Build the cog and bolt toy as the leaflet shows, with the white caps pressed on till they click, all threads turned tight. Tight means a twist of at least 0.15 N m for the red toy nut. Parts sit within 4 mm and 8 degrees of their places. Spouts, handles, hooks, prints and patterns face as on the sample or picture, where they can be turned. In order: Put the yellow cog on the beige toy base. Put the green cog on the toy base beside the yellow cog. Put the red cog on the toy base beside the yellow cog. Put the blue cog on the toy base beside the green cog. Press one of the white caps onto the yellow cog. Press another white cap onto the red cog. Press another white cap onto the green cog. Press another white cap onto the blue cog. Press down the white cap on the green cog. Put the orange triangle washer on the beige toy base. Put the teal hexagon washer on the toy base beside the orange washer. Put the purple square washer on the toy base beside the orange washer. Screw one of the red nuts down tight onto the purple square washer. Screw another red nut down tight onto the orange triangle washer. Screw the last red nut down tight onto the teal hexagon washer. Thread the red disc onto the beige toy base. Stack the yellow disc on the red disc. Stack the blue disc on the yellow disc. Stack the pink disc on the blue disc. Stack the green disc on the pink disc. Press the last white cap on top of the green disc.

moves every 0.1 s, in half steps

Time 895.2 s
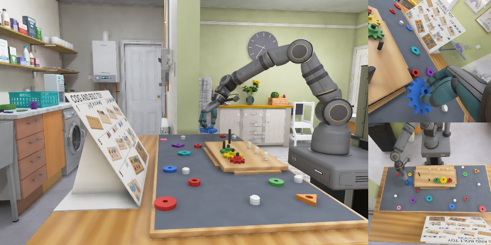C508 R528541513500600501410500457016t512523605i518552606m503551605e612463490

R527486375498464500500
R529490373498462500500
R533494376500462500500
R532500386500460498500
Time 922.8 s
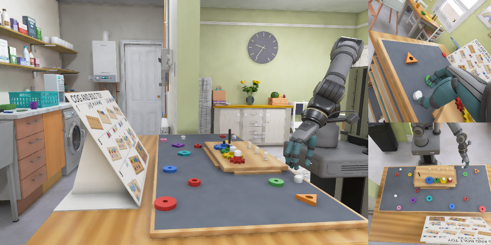C508 R576548405500600500409500458034t512516605i518562606m503563606e644465472

hold
hold
R497518505
R495534507500502500500
R495542507
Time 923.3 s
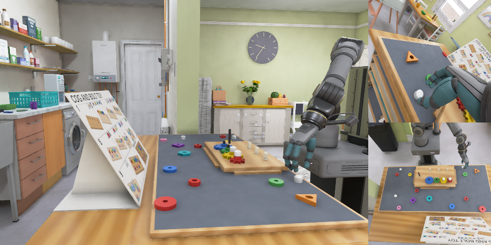C508 R576551405500600500409500458034t512516605i518562606m503563606e644466471

R497536505
R498524502
R498514502
hold
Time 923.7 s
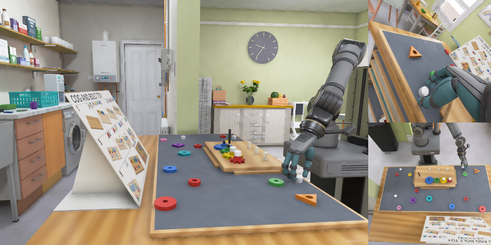C508 R576556406500600500409500459034t512516605i518562606m503563606e644468469

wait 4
R498498500
hold
hold
R498500500
hold
hold
hold
R498500502t500508500i500493500m501494500
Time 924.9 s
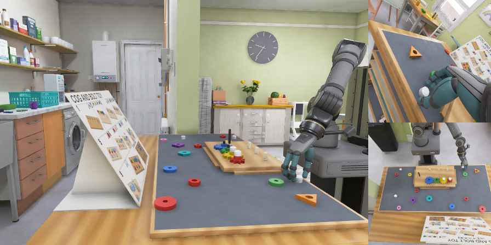C508 R576557406500600500409500459033t512516605i518562606m503563606e643468468

hold
Rt500508499i500493499m500494499
R498500500t500506499i500493499m500494499
Rt500506500i500494500m500495500
